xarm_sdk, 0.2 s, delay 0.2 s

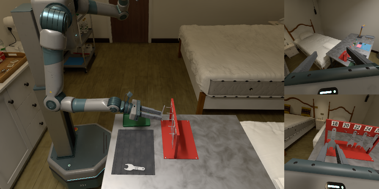R 559 -419 71, 94 -16 -29, -17 -99 0, 33. L 554 34 610, 51 -78 -35, -83 -56 4, 128. Camera 332 -1286 833, 12 81 -57, 99 -15 0
right.set_servo_cartesian([559.2, -419.5, 70.6, 180.0, -73.4, -9.8])
right.set_gripper_position(219)
left.set_servo_cartesian([554.4, 34.4, 609.6, 173.9, -69.4, -50.2])
left.set_gripper_position(850)

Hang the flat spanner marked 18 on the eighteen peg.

right.set_servo_cartesian([576.7, -423.3, 67.9, 180.0, -73.3, -9.9])
right.set_gripper_position(7)
left.set_servo_cartesian([554.8, 34.2, 609.6, 173.9, -69.5, -50.3])
